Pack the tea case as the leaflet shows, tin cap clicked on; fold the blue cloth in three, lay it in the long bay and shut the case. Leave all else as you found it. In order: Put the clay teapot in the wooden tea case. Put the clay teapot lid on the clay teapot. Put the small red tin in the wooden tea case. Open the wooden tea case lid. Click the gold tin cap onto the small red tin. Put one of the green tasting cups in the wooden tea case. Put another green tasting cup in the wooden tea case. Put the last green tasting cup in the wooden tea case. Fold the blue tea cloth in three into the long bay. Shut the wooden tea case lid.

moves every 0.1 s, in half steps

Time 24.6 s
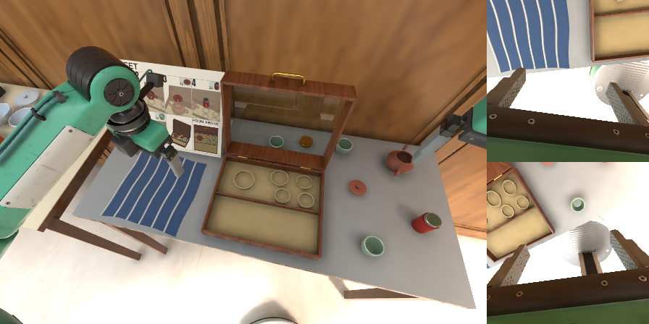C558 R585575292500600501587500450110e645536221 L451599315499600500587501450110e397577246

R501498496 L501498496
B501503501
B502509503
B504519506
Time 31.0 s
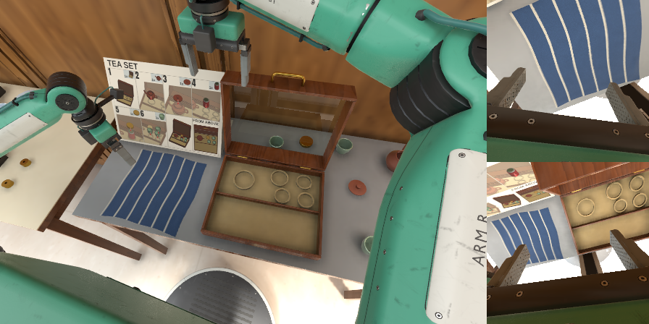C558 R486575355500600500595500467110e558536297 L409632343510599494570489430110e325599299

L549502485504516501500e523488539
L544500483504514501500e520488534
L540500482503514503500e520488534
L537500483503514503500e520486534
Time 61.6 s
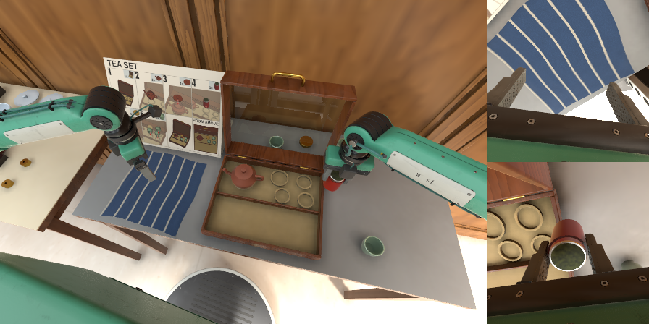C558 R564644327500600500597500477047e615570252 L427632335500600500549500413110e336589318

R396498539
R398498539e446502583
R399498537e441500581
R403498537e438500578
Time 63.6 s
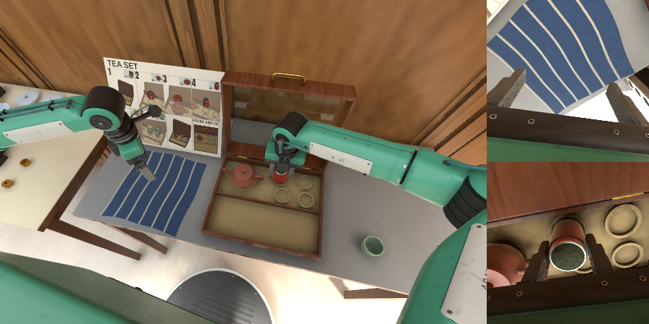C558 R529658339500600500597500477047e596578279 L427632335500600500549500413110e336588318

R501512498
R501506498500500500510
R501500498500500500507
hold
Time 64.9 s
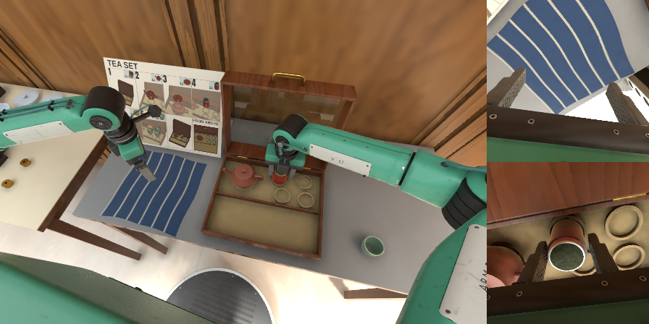C558 R529659339500600500597500477054e596579279 L427632335500600500549500413110e336588318

R501488498 L512488502501504503495
R501472496 L526476505505510504482
R505450497 L549458510507516504500
R510432495 L566444516511520506486
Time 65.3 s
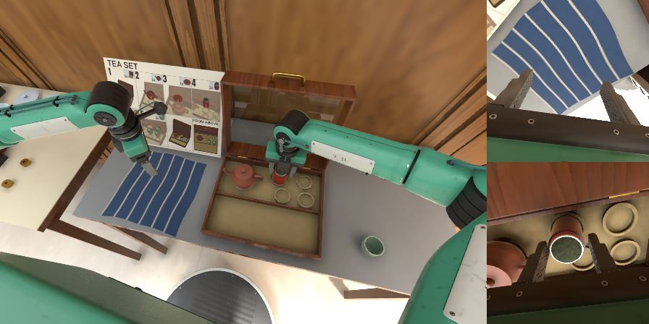C558 R529654339500600500597500477054e597576278 L432628336499600503543503410092e342589323

R524426491 L580438521511522504500e588464572
R541430484500500500504 L587438523513524504488e584434571
R564444479 L589438524513522504500e586420563
R581464473500500500503 L590440522511522504489e590432554
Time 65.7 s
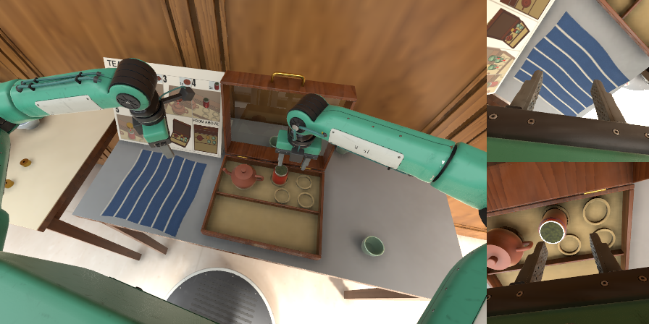C558 R537640337500600500597500477058e603569272 L449616341496599511528512405066e360578337

R592482470e547488436 L593442523510520501500e592432546
R599494470500500500503 L595446524510520501491e595432537
R599498475 L595448526512518502500e595442530
R601506477500500500504 L594452528512518502492
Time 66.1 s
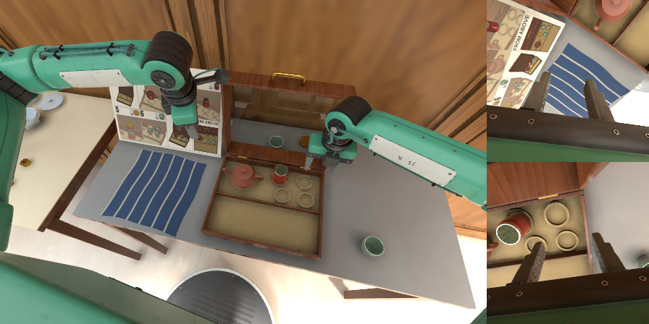C558 R557638331500600500597500477064e613568257 L469605346497598519513519403046e380564345

R601510483 L596452528511518499500e594456517
R599514489500500500503 L595452530509518499494e586440508
R594518504 L593452531511518499500e585446504
R583522522 L592452533511516499497e586464502
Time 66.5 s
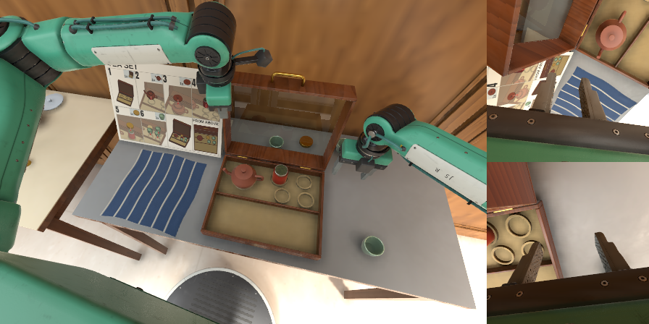C558 R578641329499600500597501477071e618569245 L490595352499597526501526403032e398554347

R562526546 L592454535509516499500e585474499
R543526561501498498500 L592456540509518499500
R521518558 L591456542511518498500
R505510540 L590454541511516498500
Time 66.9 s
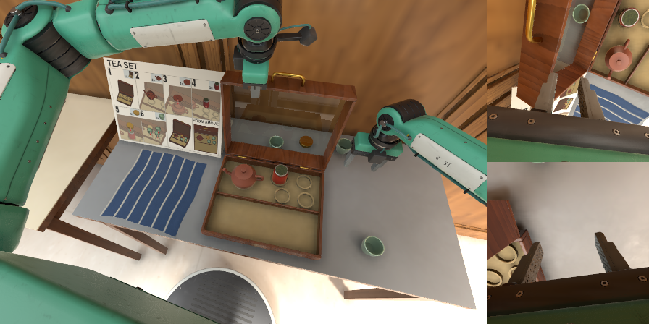C558 R589647339499600500598501478071e616572251 L509586360502595531489531406029e416548346

R497502520 L586454538510516497500
L581458536510514497500
L560468529508512496500
L537478521505508497500
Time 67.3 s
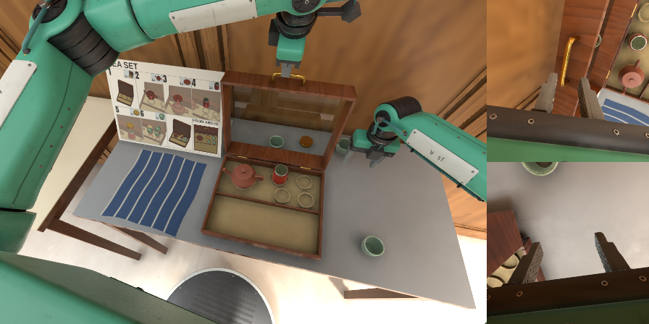C558 R589647342500600500598500478071e615572253 L527578367507593536480536409029e431544342

L515490511
hold
hold
hold
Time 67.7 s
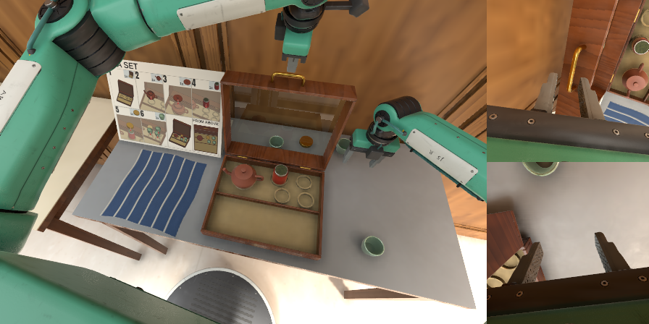C558 R589647342500600501598500478071e614572254 L529577369508593536479537410029e433544342

hold
hold
L494498498
R496498501 L492498499
hold
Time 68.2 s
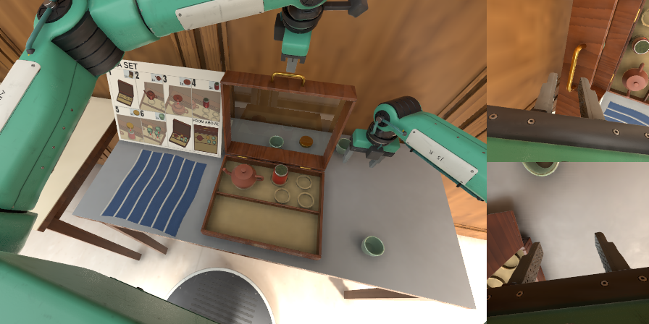C558 R589647342500600501598500478071e614572254 L528577369508593537479537410029e433544342

hold
hold
L498504499e503498499
L497512501500500500497
L497522503
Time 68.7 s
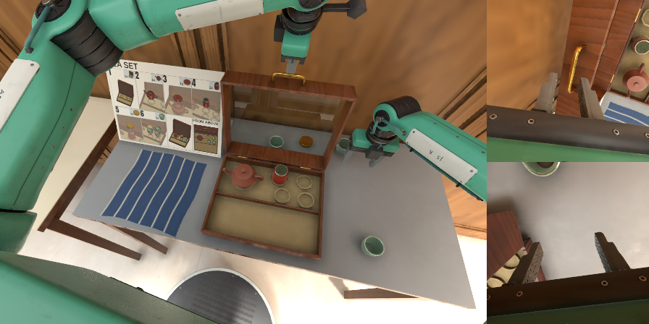C558 R589647342500600501598500478071e614572254 L528578369508593537479537410027e433544342

L496530505501500498500
L496534507
L496532507
L497526503
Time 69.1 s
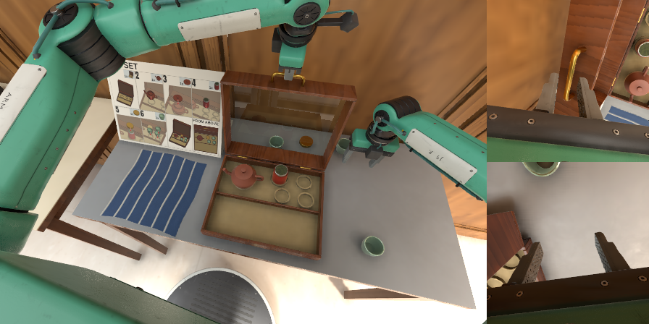C558 R589647342500600501598500478071e614572254 L528585371509593537479538410026e432548343

L496518501
hold
hold
hold
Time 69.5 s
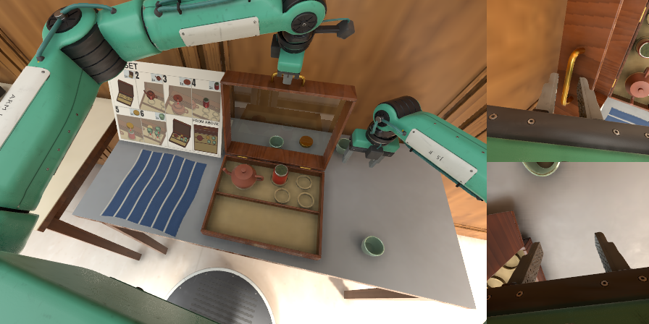C558 R589647342500600501598500478071e614572254 L528587371509593537479538410026e431549344

L498498499500500500482
hold
hold
hold
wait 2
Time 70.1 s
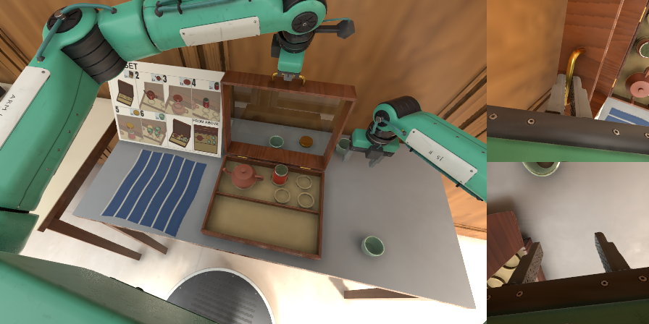C558 R589647342500600501598500478071e614572254 L528587371508593537479538410008e432549344

L493494483
L491492465500498500500
L483488437
R498496499 L479488413e485486499
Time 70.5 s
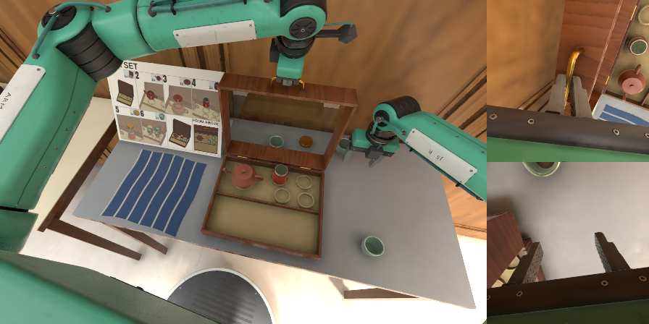C558 R589647342500600500598500478071e614572254 L526585363508592537480538410008e430548344

R499496510 L475492399
R499496529 L475498392
R498498556 L475508394
R495500578 L473514392
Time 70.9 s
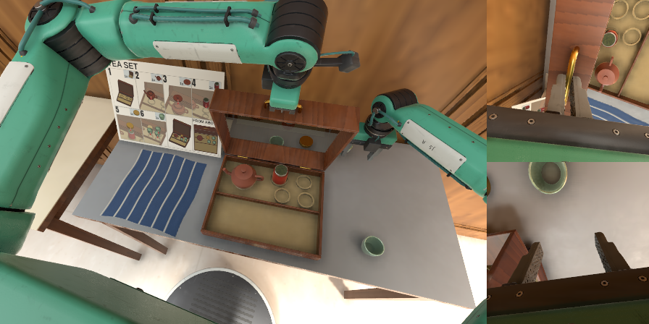C558 R589647351500600500598500478071e611573259 L521585341508592538480539410008e428546344

R483502587 L475524394e506504500
R469506585 L474530396e513504498
R449510576 L474538396e518506498
R432516564501502498500 L475544401
